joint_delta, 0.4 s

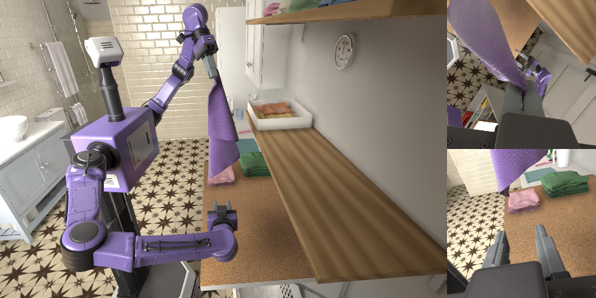R joints 74 64 90 87 10 -86 -77, 494 -190 1076, -14 97 -21, 99 15 0, 36. L joints 139 22 97 69 82 123 -123, 447 31 1495, 31 -36 -88, 54 -70 47, 7. Torso joints 836. Base. Camera 597 -817 1647, -12 87 -47, 99 12 -3

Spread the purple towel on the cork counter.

L540464442466478540290498 B500500500
